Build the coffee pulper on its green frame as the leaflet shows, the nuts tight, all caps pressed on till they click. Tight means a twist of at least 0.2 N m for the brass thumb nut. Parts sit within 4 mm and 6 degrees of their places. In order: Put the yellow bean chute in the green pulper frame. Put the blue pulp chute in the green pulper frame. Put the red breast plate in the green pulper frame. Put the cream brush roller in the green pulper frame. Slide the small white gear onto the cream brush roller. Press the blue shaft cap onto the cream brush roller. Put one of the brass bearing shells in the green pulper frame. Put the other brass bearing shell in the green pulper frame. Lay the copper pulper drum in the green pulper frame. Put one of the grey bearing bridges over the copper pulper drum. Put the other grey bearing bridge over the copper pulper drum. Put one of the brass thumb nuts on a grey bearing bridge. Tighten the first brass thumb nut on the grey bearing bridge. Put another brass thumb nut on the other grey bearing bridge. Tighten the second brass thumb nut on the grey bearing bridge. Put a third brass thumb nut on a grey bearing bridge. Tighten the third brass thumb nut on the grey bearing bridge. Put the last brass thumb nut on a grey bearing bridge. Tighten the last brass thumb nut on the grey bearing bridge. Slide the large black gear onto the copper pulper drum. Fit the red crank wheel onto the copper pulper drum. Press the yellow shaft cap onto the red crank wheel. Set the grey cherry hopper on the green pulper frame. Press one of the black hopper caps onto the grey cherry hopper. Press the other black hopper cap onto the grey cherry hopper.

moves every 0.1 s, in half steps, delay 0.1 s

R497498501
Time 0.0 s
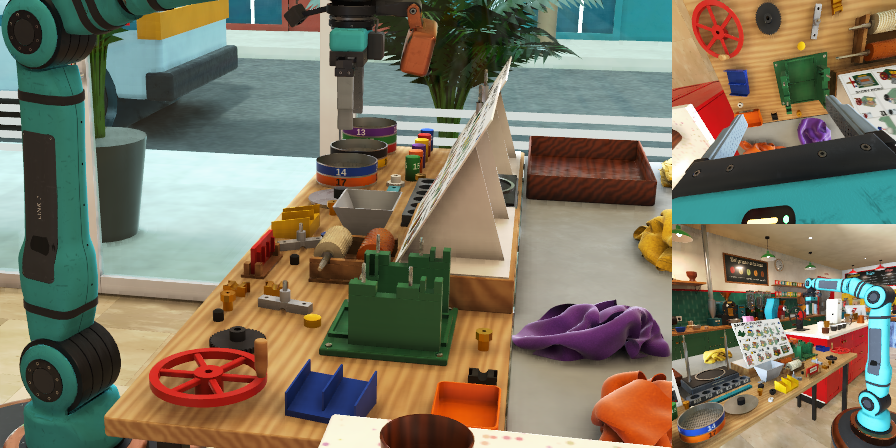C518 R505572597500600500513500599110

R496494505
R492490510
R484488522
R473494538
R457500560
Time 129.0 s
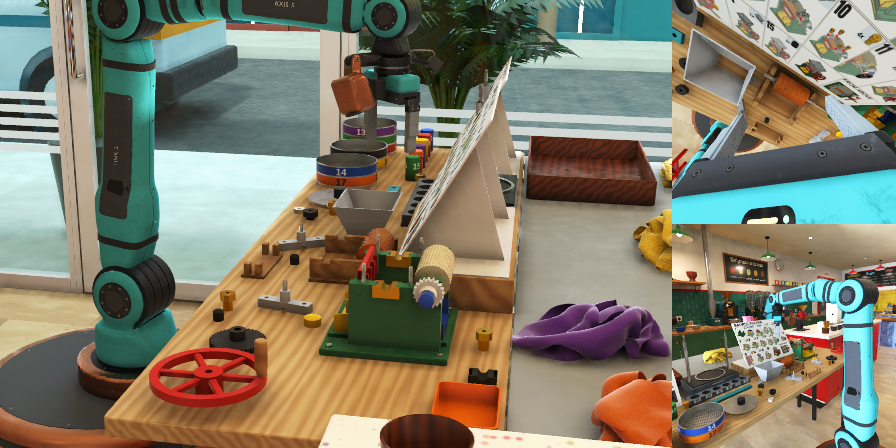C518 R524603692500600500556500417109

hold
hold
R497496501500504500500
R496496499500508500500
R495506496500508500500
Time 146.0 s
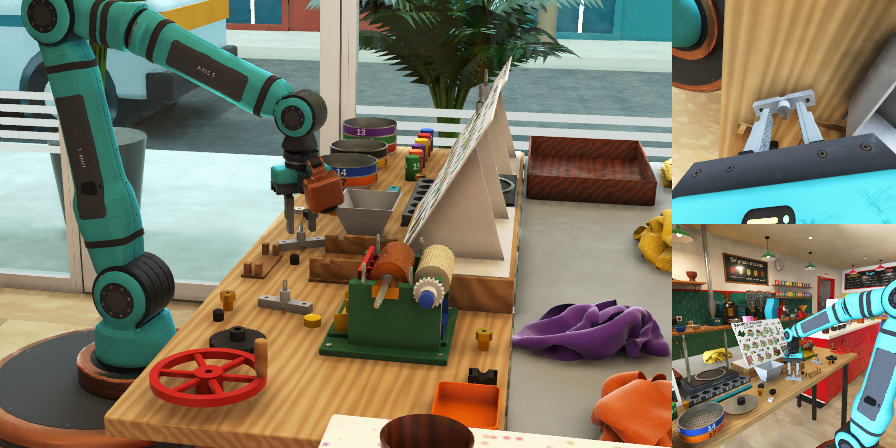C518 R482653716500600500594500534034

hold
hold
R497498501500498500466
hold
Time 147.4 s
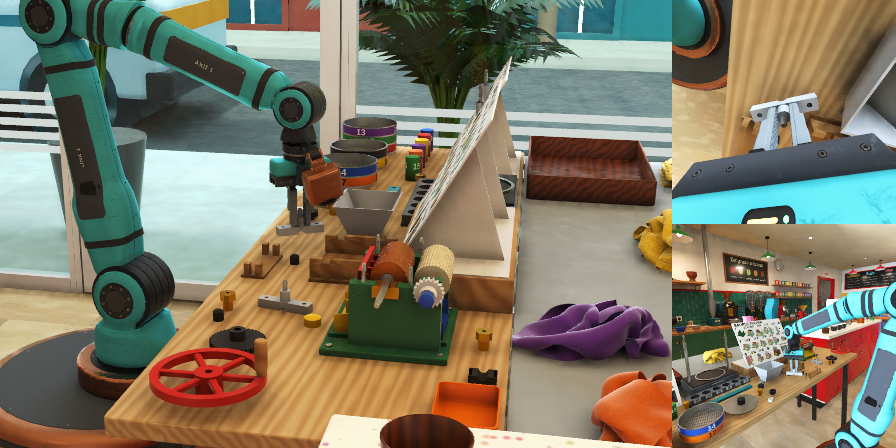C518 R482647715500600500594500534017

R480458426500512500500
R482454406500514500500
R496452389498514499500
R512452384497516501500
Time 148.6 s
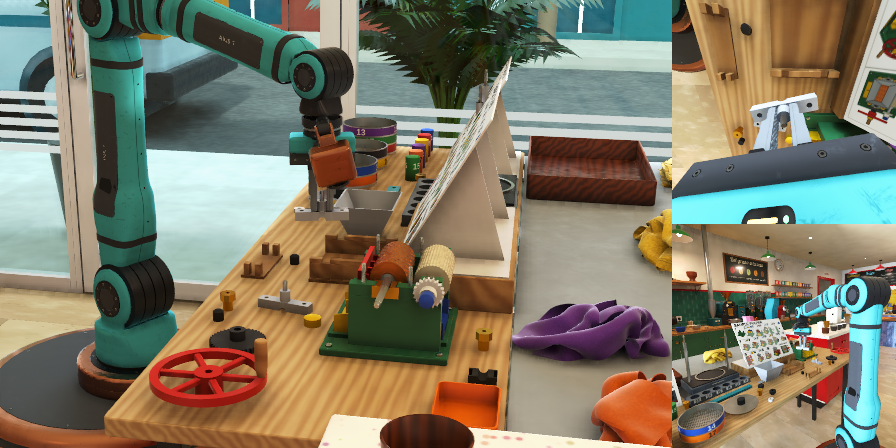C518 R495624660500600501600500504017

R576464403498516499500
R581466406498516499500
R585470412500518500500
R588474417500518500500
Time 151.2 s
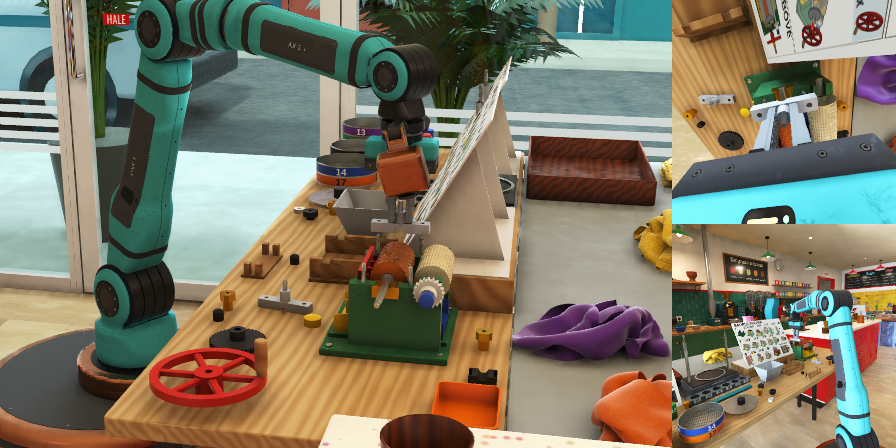C518 R526619628501600500598499481017

R499506502501500503500
R499510504
R499514504
R497514503
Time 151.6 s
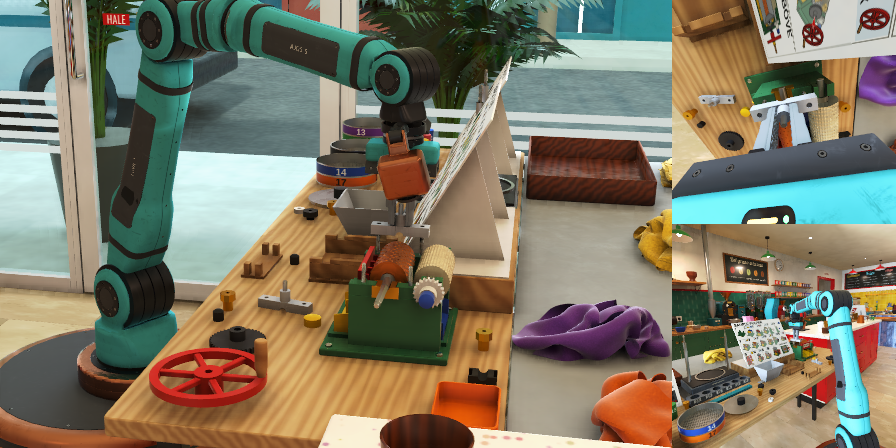C518 R526620628499600500598501481017

hold
hold
hold
R499512502
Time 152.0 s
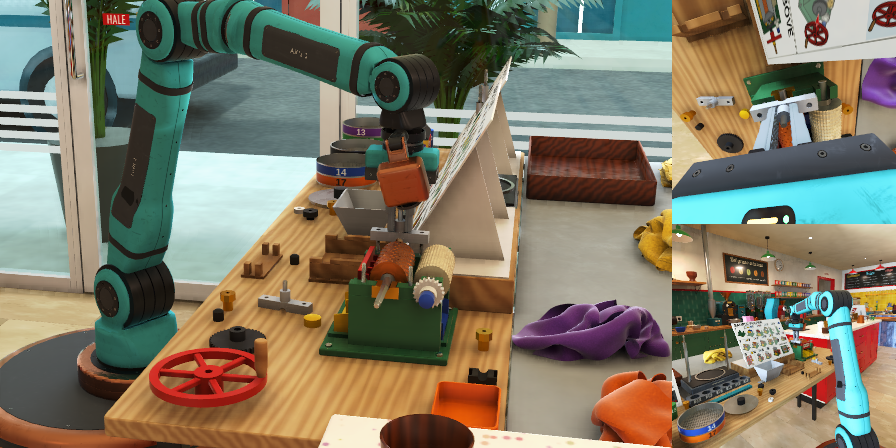C518 R525622628499600501598501481017

R499526502
R499532502
R497522501
R497510501
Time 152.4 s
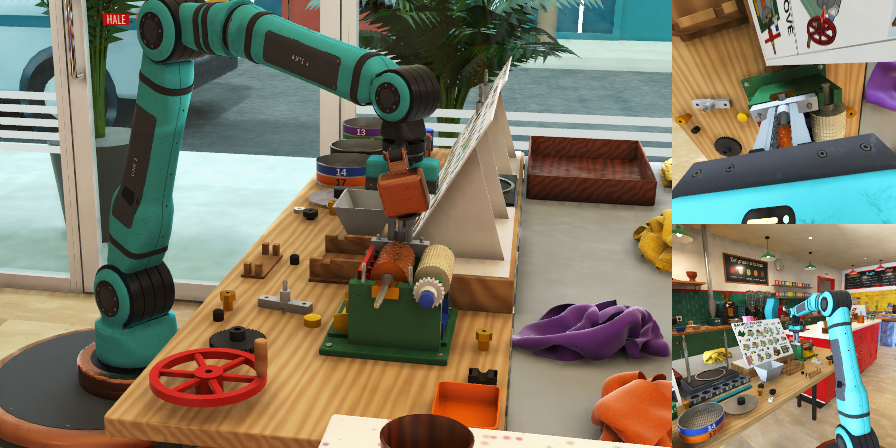C518 R526627628499600501598501481017

hold
hold
R499498504500500500511
R497496501
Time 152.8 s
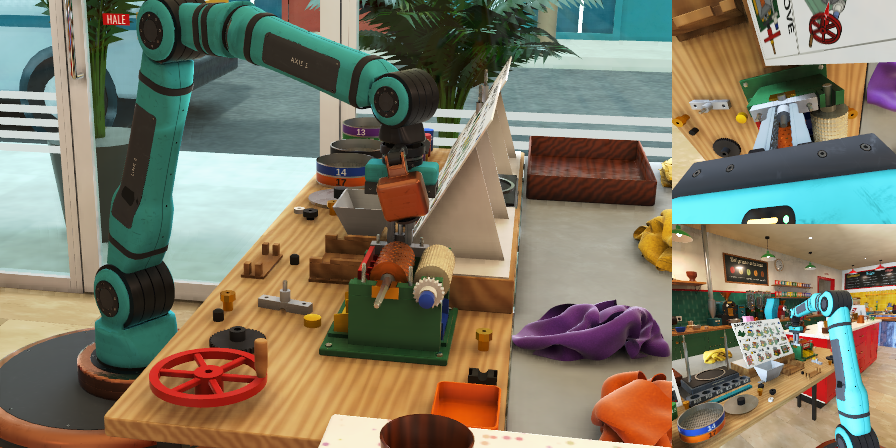C518 R525628627500600500598501481017

hold
R497496501
hold
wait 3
R499472502
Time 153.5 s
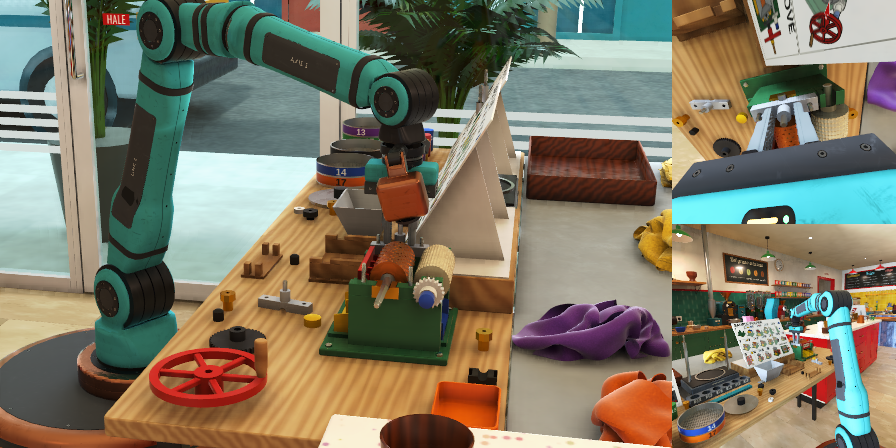C518 R525628627499600501598501481028

R499450502
R499438504
R497446503498502499500
R488464505
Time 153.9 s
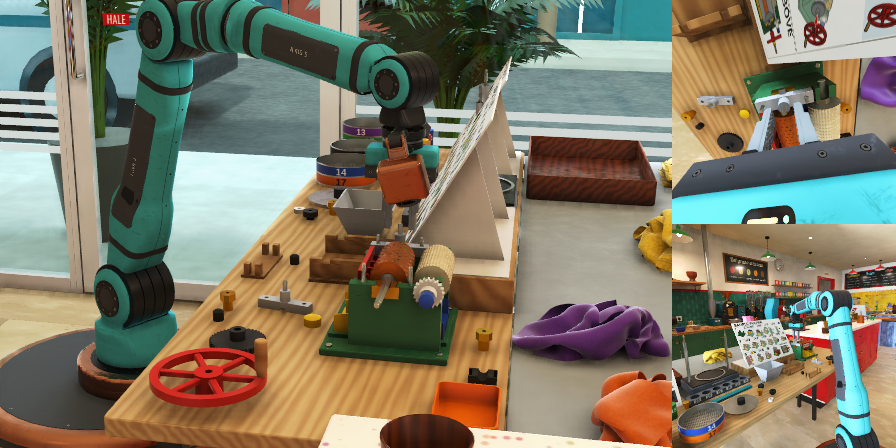C518 R525620628500600500598501481028

R475482505500502500503
R451498509500504500500
R428508514500508500500
R403514521500512500500
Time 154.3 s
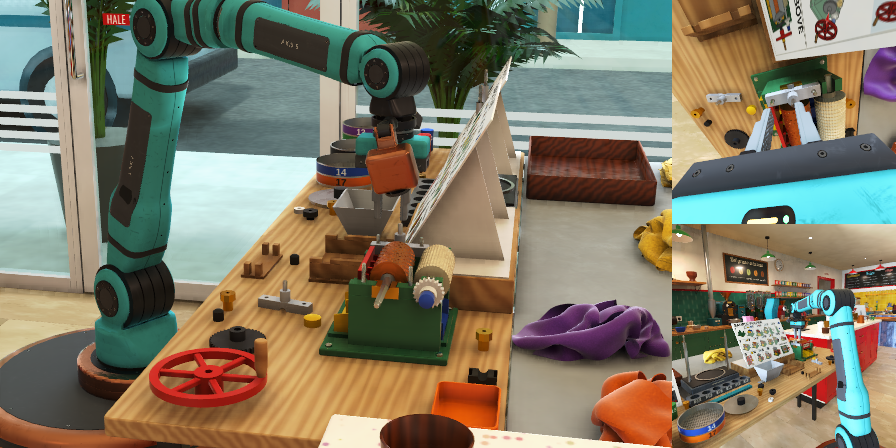C518 R520618628500600500598500479031

R386520522500514500503
R379526522500514500500
R377530521498514499500
R386536522497512501500
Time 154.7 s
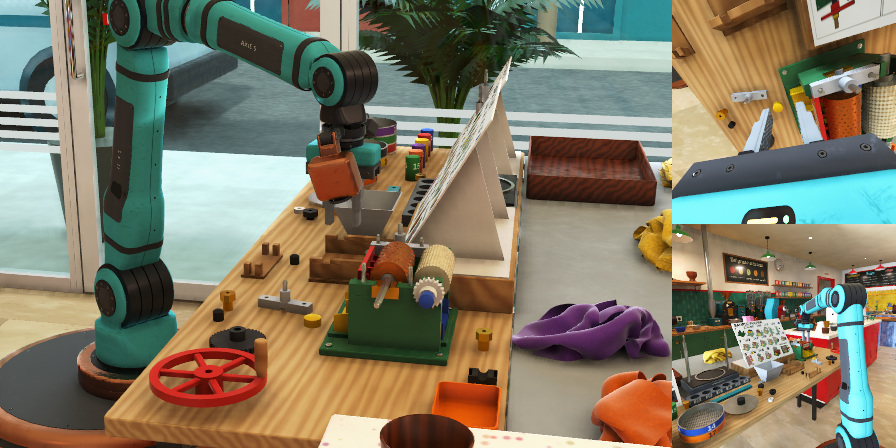C518 R500622632500600500596500471034

R395544520499512502500
R417554515499510502500
R440564510500508500500
R464566507500508500500
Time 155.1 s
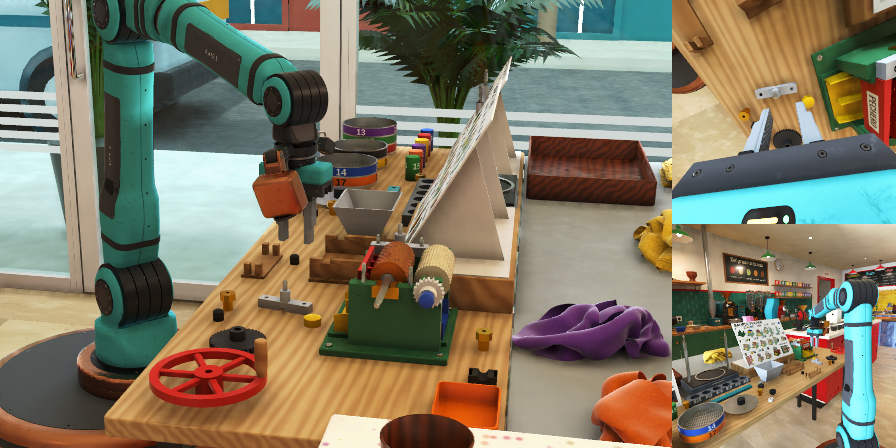C518 R482631635500600500593500464034

R482562505500506500500
R491540501
hold
hold
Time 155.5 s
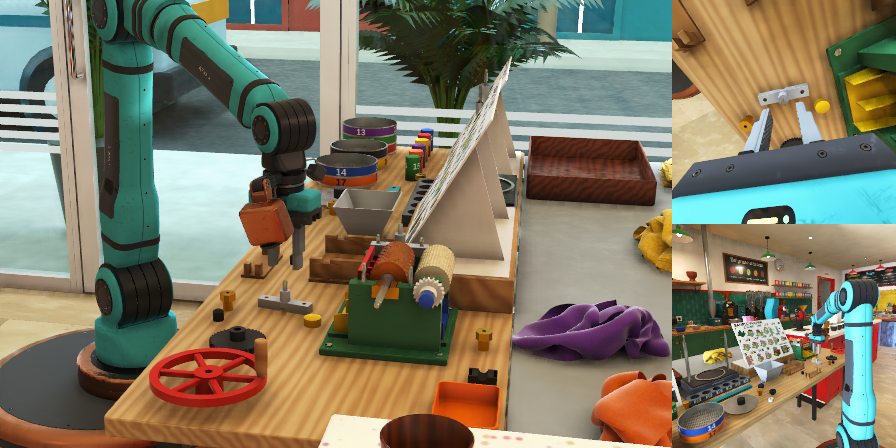C518 R479642635500600500592500461034

hold
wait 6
R499518502
R499538502500502500500
R497556501
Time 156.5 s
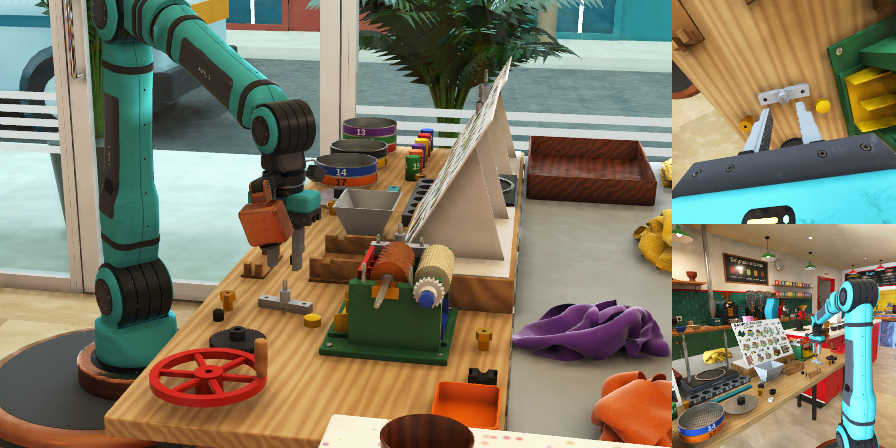C518 R479642635500600500592500461034

R497556501
R497548503
R499536504
R499520502
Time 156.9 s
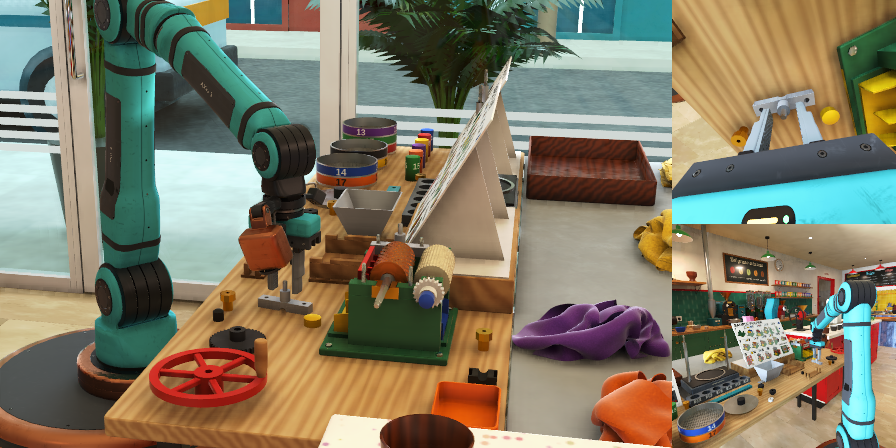C518 R479653635500600500592500460034

R499508502
hold
R497498501500500500466
hold
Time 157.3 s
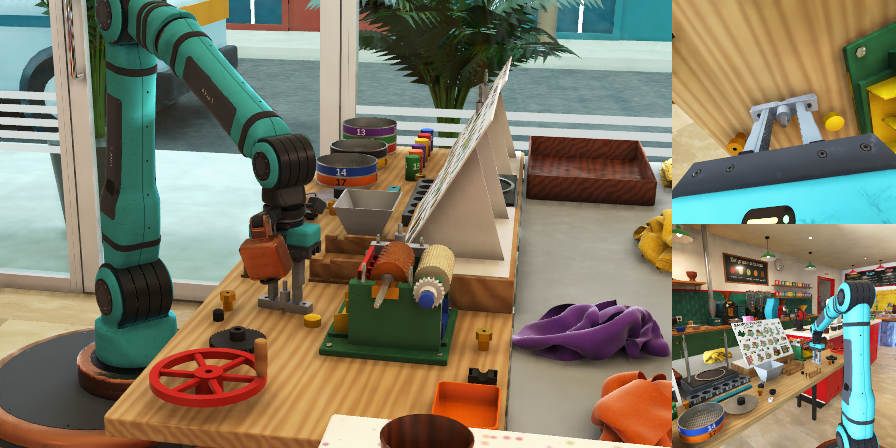C518 R479656635500600500592500460034

hold
hold
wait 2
R499474502
R499452502
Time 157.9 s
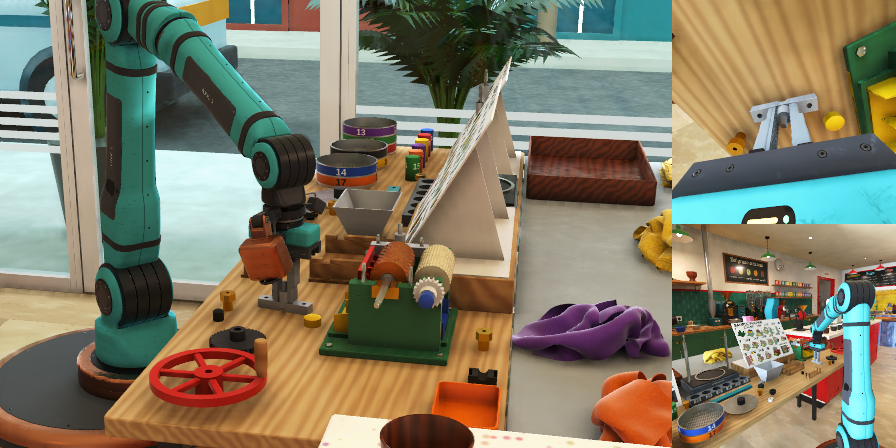C518 R479656635500600500592500460017

R502432501
R506428496500498500500
R515414486500494500500
R523398476500490500500
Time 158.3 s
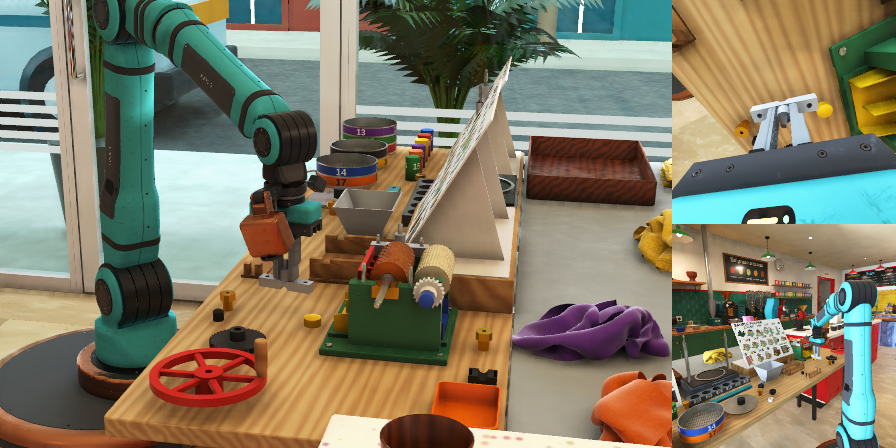C518 R480644635500600500592500461017

R529384469500488500500
R535380465500488500500
R544384455500486500500
R554396444500486500500
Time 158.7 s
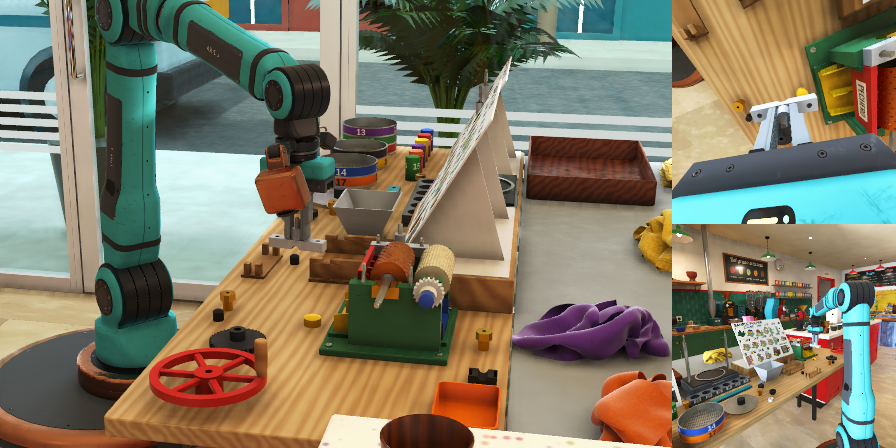C518 R485624629500600500595500468017

R567420429500486500500
R579448418500488500500
R588478411500488500500
R588500409500488500500
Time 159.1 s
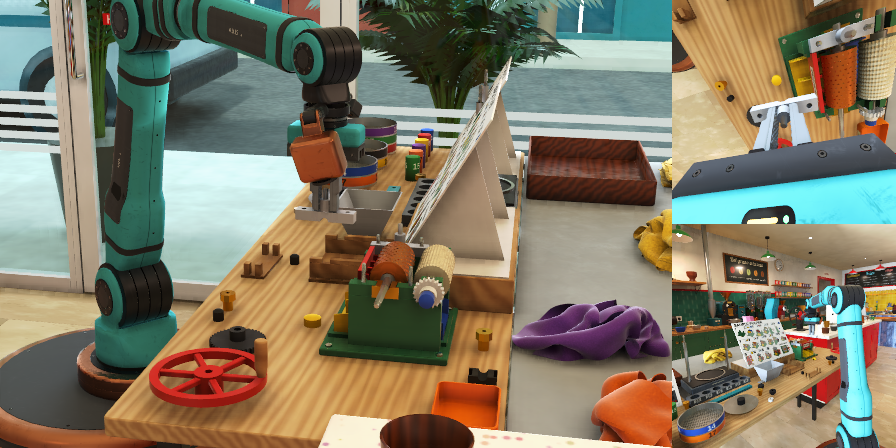C518 R498610615499600500597501476017

R588522409
R582534415499496497500
R569538430499498497500
R551534447
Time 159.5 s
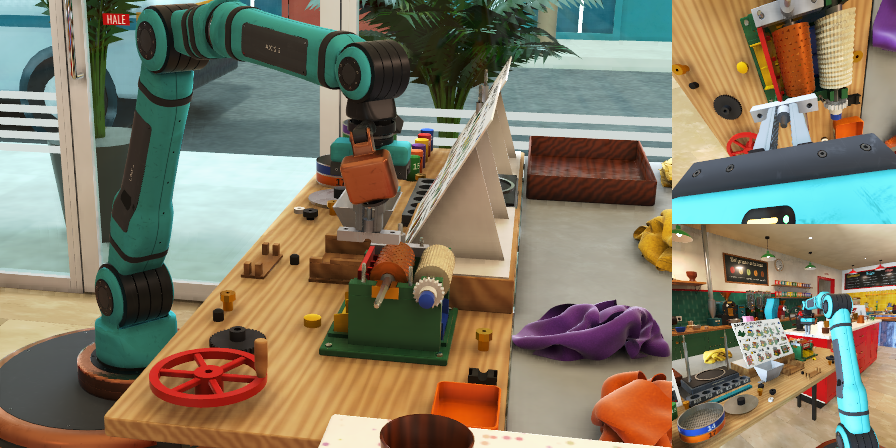C518 R514615599499600500598501481017

R528520471
hold
hold
hold
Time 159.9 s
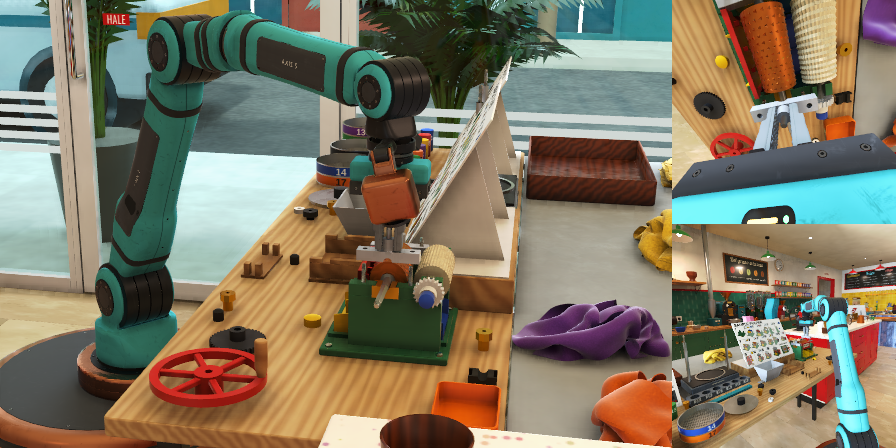C518 R519619593500600500598500481017

hold
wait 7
R497498501
R497502501
R497506501502500501500
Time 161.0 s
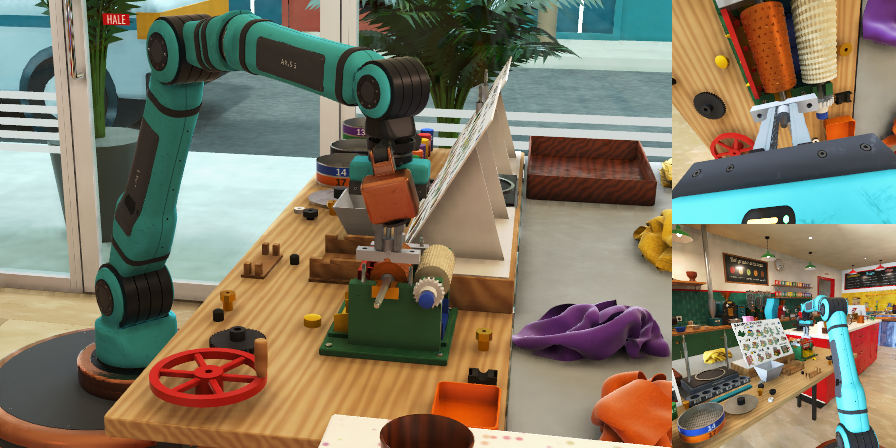C518 R519619593500600500598500481017

R497510501
R497514501
R497514501
hold
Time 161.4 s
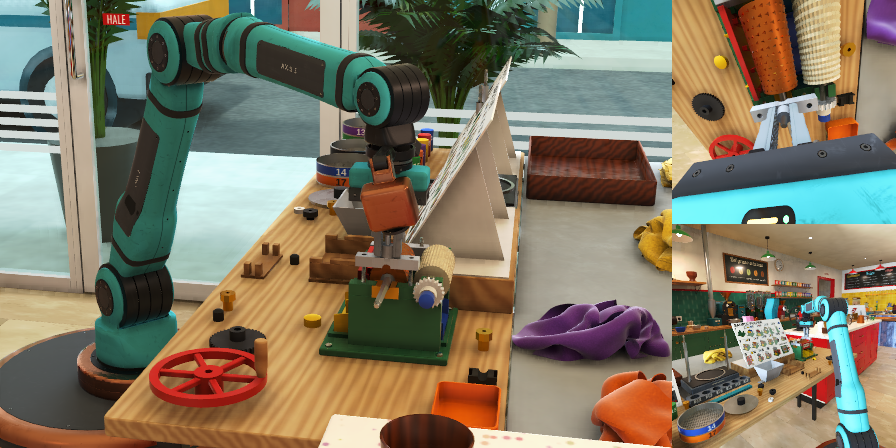C518 R519622593500600501598500481017

hold
hold
R499512504
R499526504
R499530504
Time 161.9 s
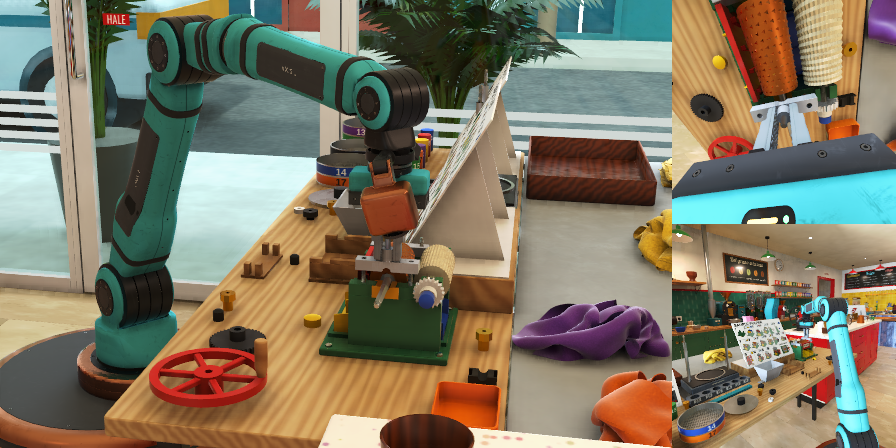C518 R519623593500600501598500481017

R497522501
R497510501
hold
hold
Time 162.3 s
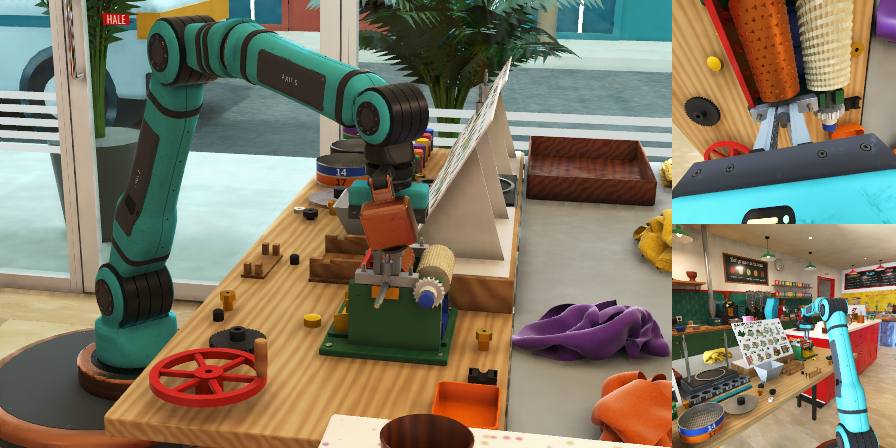C518 R519628593500600501598500481017

hold
R499498502500500500511
R497496501
hold
R497496501
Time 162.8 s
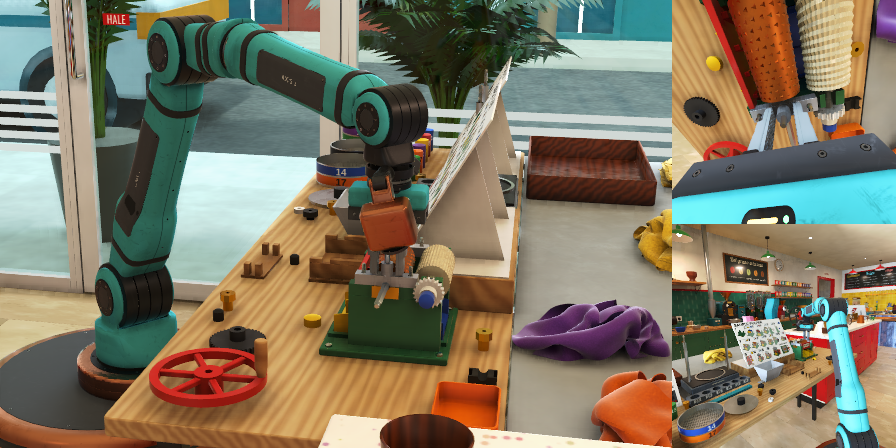C518 R519628593500600501598500481028

hold
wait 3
R499472502
R499448502
R497434503498498499500
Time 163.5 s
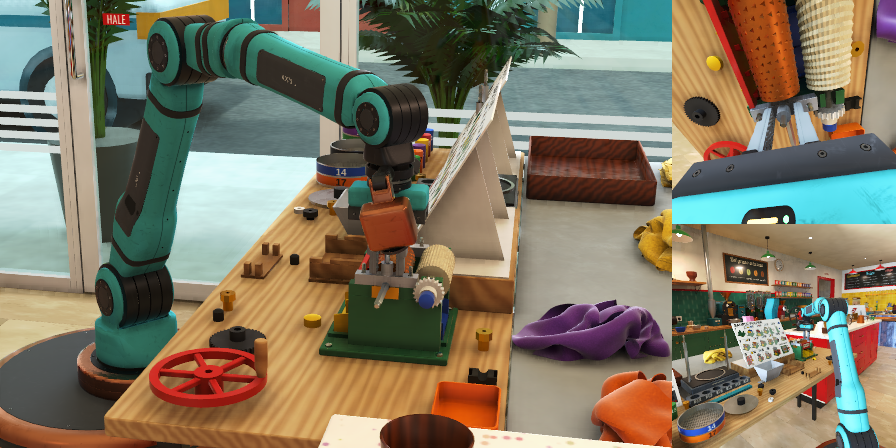C518 R519627593500600501598500481028

R496444505498496499500
R491464516500494500500
R482482530500492500506
R467494557500480500500
